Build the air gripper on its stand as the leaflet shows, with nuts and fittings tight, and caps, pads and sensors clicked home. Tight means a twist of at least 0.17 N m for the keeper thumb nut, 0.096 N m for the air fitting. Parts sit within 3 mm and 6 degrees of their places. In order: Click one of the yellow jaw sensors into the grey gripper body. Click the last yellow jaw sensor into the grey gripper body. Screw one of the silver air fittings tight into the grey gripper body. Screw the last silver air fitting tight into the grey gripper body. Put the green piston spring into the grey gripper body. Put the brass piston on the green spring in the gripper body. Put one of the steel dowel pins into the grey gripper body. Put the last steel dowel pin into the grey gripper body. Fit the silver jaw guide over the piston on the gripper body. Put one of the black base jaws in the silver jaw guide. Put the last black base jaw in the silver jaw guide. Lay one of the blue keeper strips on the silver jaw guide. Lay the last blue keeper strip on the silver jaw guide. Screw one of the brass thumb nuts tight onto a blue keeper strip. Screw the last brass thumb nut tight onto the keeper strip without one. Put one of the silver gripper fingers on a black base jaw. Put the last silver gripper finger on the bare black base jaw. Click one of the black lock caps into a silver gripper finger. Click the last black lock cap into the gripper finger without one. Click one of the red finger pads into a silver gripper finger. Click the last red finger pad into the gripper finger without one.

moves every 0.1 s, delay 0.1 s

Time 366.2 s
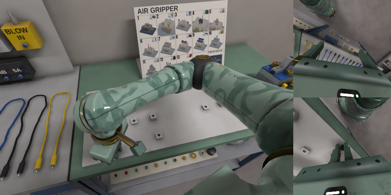C549 R478612291500600500471500404014e539564331 L389552223500600501412500452110e419479159 E471549

R501498500
R507491503500503500500e506496503
R516484507500507500500
R529483514500513500500
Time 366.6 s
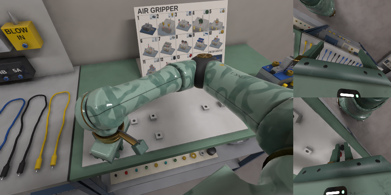C549 R482608293500600500466500406014e542562332 L389552223500600501412501452110e419479159 E471549

R539485519500517499500
R544486520499519499500e552484506
R545486521499520499500e556485501
R545487521500520499500e557483497
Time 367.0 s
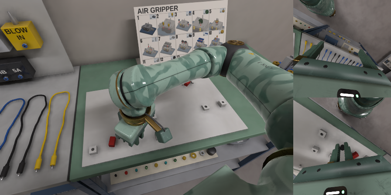C549 R499602301500600500442499418014e563554335 L389552223500600501412501452110e419479158 E471549

R546486521500520500500e559482491
R546486521500520500500e559483485
R546486522500520499500e557483480
R545486521500520499500
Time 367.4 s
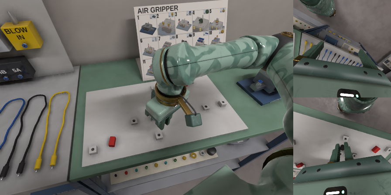C549 R518596310499600500421499438014e588547329 L389552223500600501412501452110e419479158 E471549

R545486522500520499500
R545486521500519499500
R545486521500520500500
R545486521500520500500
